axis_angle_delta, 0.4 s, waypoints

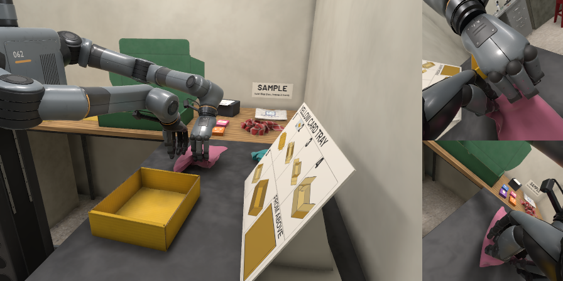R 535 54 61, 0 -1 -100, 7 100 -1, 15, tips 16 31 124, 25 62 126, 6 64 126, -14 63 121. L 622 51 54, -1 -1 -100, 5 100 -1, 0, tips 16 -37 125, 24 -53 126, 6 -52 126, -13 -47 121. Base. Camera 803 -809 444, -15 92 -35, 99 16 1

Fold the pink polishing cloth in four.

right position: 0.6 0.2 -0.5; rotation: 0.36 -0.32 0.87 3.2; gripper: 4.3; thumb: 0.0 -1.4 0.0; index: 0.2 1.5 -0.1; middle: 0.0 1.3 -0.1; ring: -0.2 1.4 0.0
left position: 1.1 -0.7 -1.6; rotation: -0.01 0.03 1.00 2.2; thumb: 0.2 -1.7 -0.6; index: -0.1 1.1 -0.4; middle: 0.0 0.7 -0.3; ring: 0.0 0.0 0.0
